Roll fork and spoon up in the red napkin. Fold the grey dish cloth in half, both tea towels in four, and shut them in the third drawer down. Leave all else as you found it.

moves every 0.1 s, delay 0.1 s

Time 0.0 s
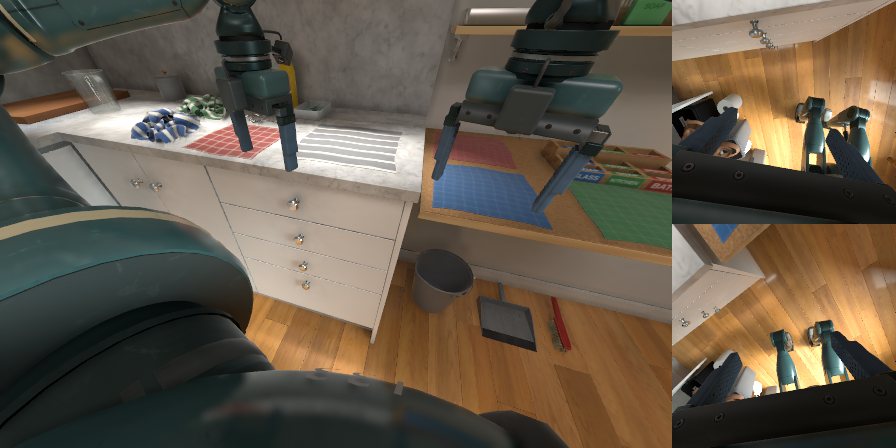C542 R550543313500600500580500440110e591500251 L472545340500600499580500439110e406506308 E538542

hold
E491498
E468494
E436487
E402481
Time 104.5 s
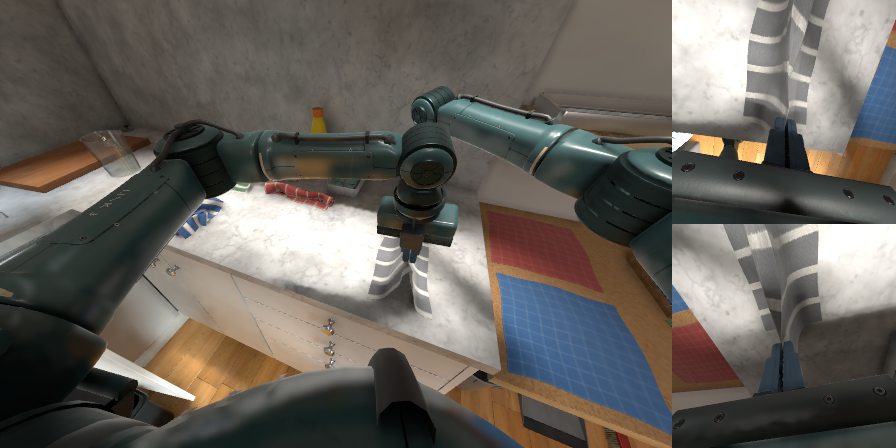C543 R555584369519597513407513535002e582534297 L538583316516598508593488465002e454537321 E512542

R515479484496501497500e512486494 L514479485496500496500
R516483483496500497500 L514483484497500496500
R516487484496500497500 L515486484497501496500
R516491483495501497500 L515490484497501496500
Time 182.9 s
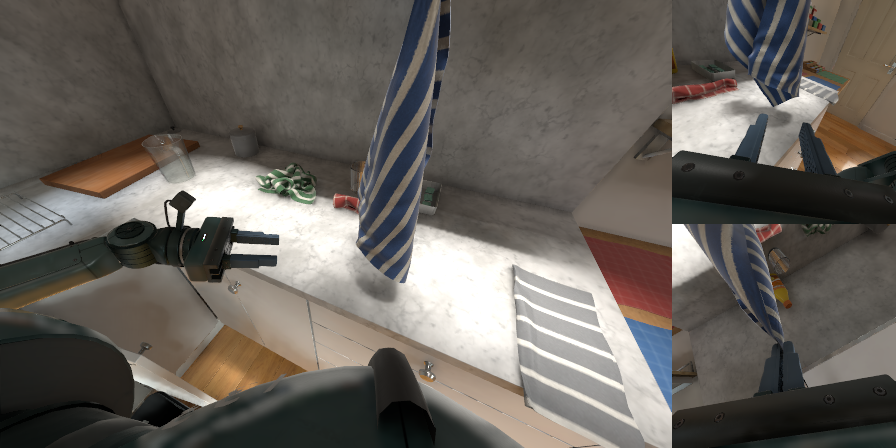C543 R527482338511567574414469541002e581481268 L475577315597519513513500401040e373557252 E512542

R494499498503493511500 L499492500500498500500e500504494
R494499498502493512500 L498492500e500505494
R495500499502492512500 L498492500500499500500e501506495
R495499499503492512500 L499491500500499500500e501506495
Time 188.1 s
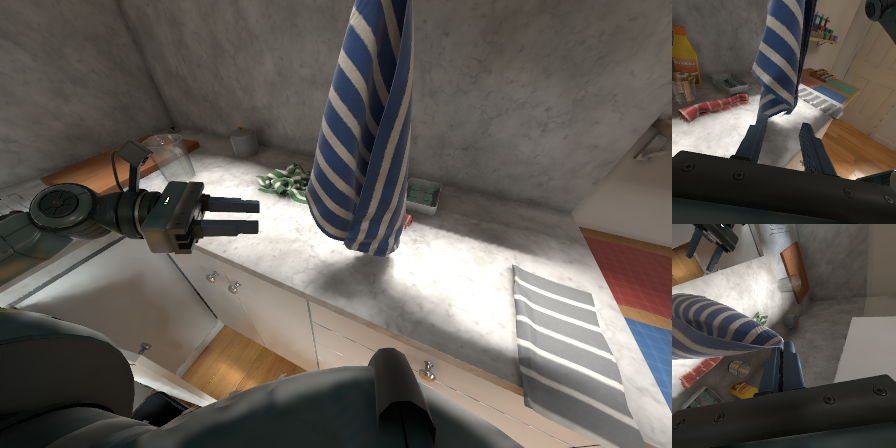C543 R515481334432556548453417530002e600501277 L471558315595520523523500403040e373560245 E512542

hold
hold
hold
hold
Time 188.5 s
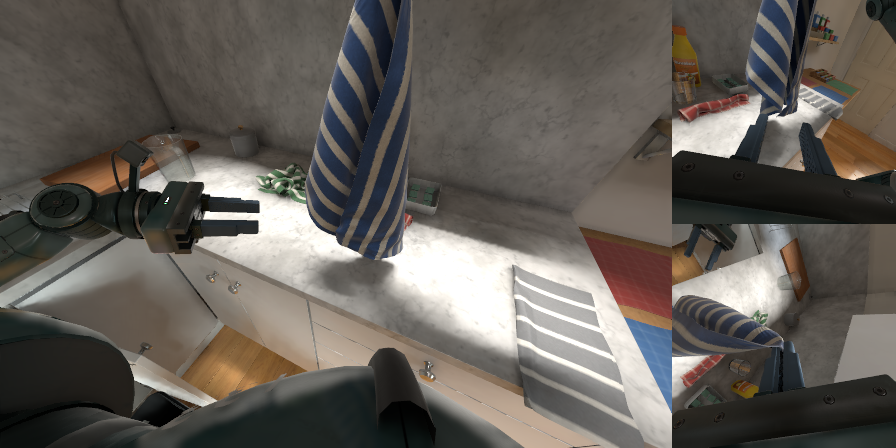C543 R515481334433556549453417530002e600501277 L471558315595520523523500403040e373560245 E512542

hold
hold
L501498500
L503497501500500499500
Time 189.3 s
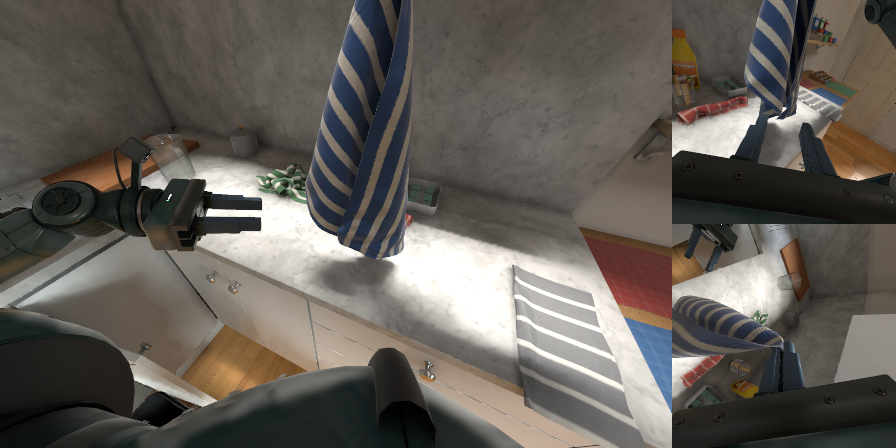C543 R515481334433556549453417530002e600501277 L473556316596519522523500403040e373560247 E512542

L507493501500501498500e502503509
L508492501500501498500e502503510
L509491501500502497500e502504511
L510490501500502497500e503503513
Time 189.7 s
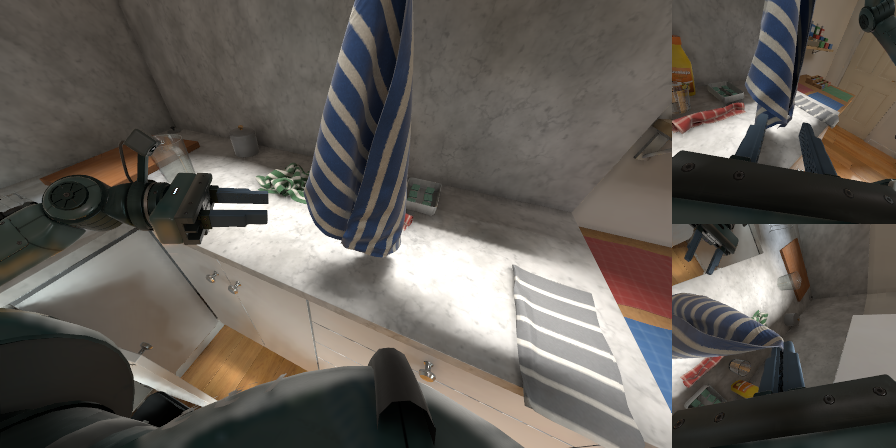C543 R515481334433556549453417530002e600501277 L477552316597515521521499402040e374562252 E512542

L510490501500502498500e503502514
L511489500500502498500e503500515
L511488501500502498500e503499515
L511488500499502498500e503498515
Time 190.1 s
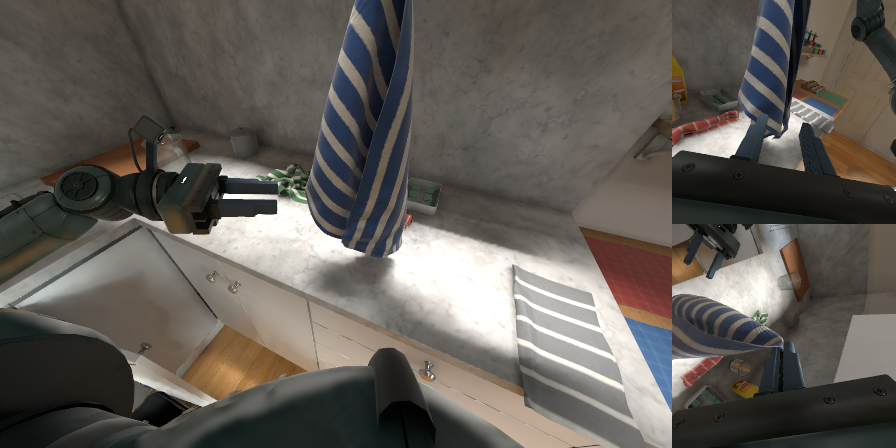C543 R515481334433556549453417530002e600501277 L481548317598512517518498402040e375562258 E512542

L511488500500502499500e503497515
L511488500500502499500e503497515
L511488500e504496515
L511489500500501500500e502494514
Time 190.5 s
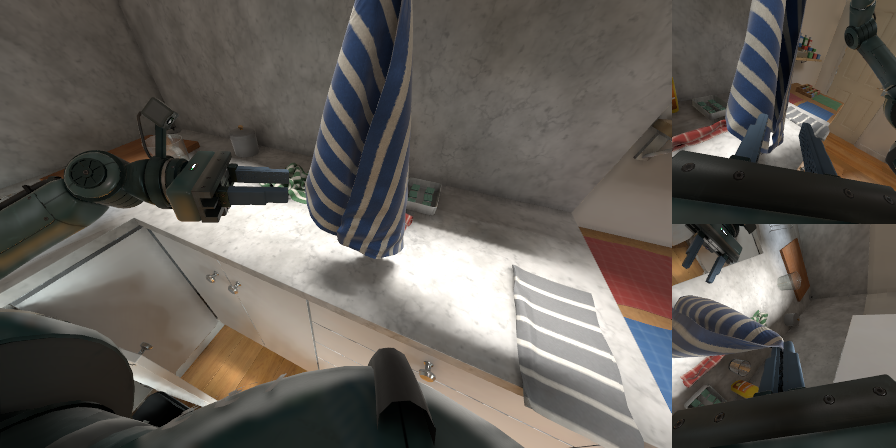C543 R515481334433556549453417530002e600501277 L486544317598510515515498401040e376561263 E512542

L510488499500502500500e502491514
L509488500e502490513
L508489500e501490510
L507489500501500501500e502490510
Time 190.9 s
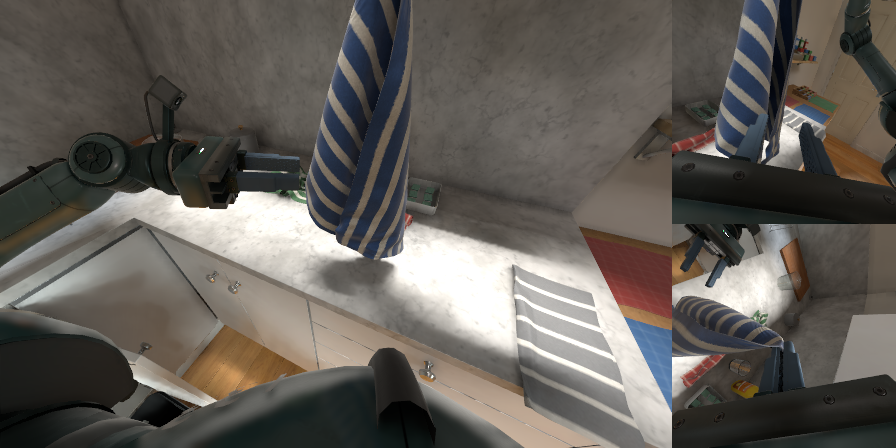C543 R515481334433556549453417530002e600501277 L490538317599510512513497401040e377557269 E512542

L507489500e501489509
L506490500e502488508
L505491501500499501500e500489506
L504491501e500489505
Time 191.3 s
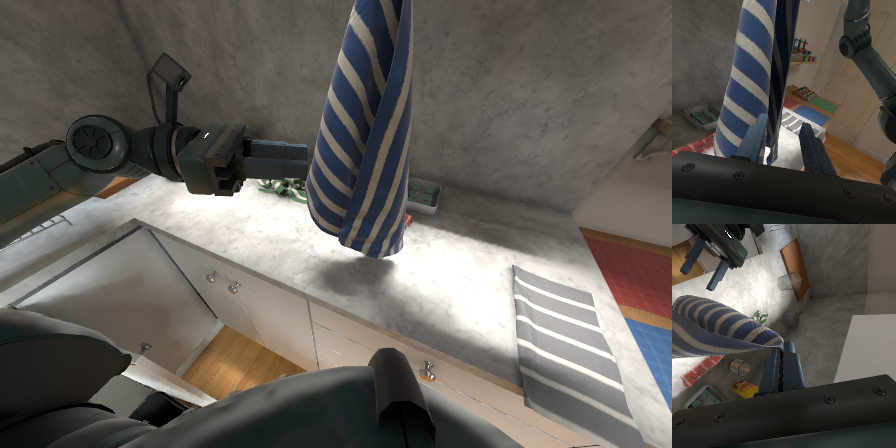C543 R515481334433556549453417530002e600501277 L493534317599511512513498401040e378553273 E512542

L503491501501499501500e500489504
L503491501501499501500e499489503
L502492501e499490502
L501493502500499500500e501490502
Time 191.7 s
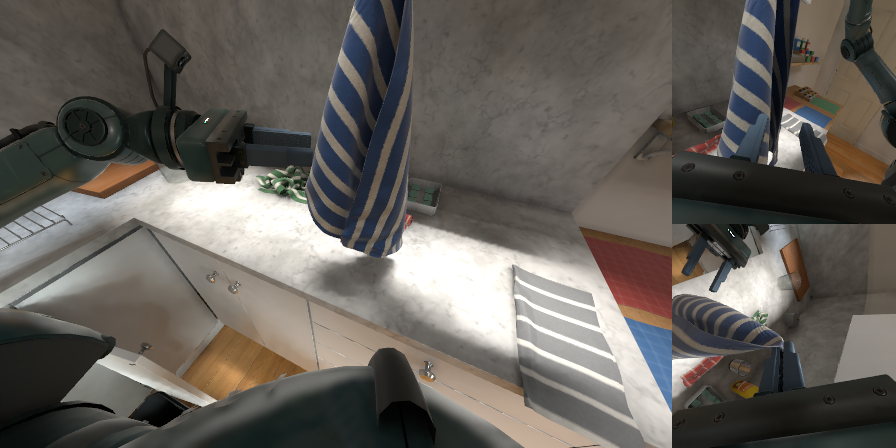C543 R515481334433556549453417530002e600501277 L495530317598513514514499401040e378548275 E512542

L501493502500498500500e500491501
L501493502e499494501
L500494501500498501500e500495501
L500496501e499494500
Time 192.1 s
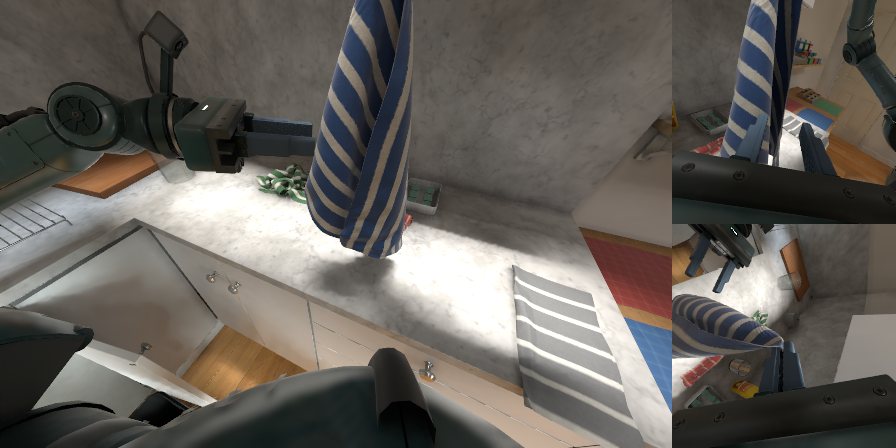C543 R515481334433556549453417530002e600501277 L495527318598513516516499401040e378544276 E512542

L500496501e499494500
L500496501501499500500e500495500
L500497501e498497499
hold
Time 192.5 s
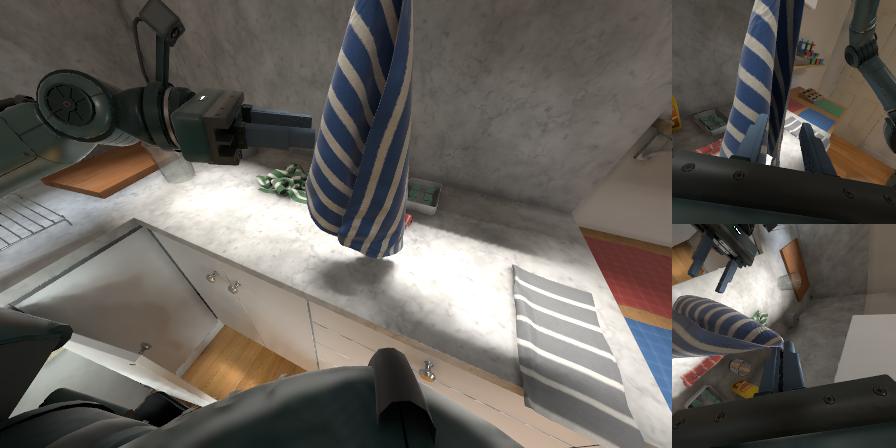C543 R515481334433556549453417530002e600501277 L495526318597514518518500402040e378542276 E512542

hold
hold
L504500501500500500494
L508499501
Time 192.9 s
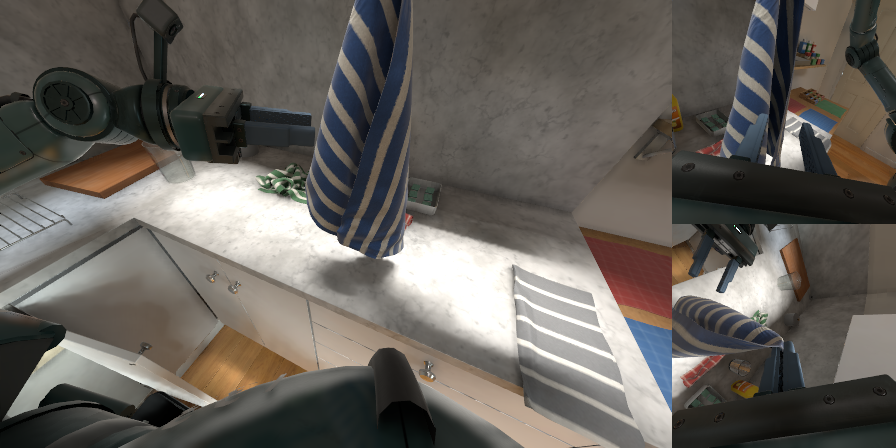C543 R515481334433556549453417530002e600501277 L495525319597514518518500402040e378542277 E512542

L512499501500500500494
L515500501500500500494
L518500501500500500494
L520500502499499500494
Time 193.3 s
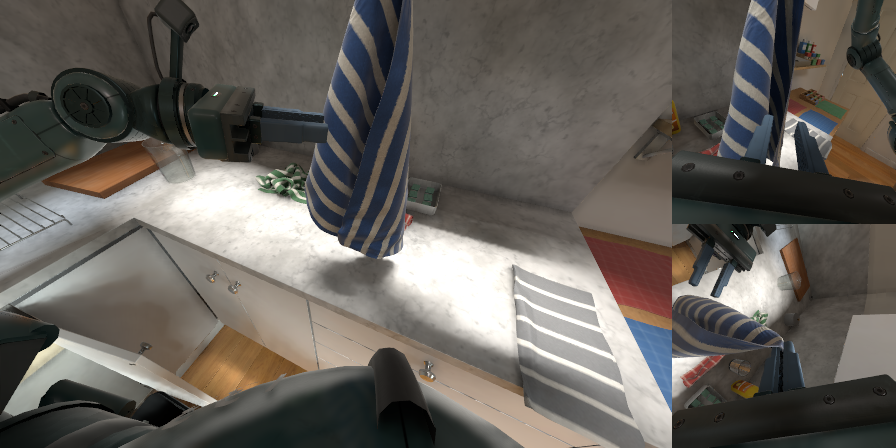C543 R515481334433556549453417530002e600501277 L500525319597514518518500402028e381542281 E512542

L523500503499499500494
L524500503500500500500
L523500503
L521500503
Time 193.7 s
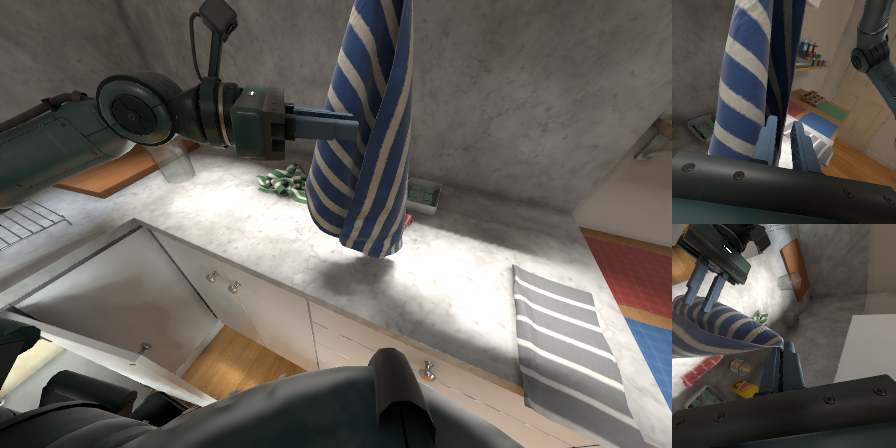C543 R515481334433556549453417530002e600501277 L510525320597514518519500402018e389540293 E512542

L518500503e512494514
L515499503e512494512
L512500502e511497510
L510500502e509497508
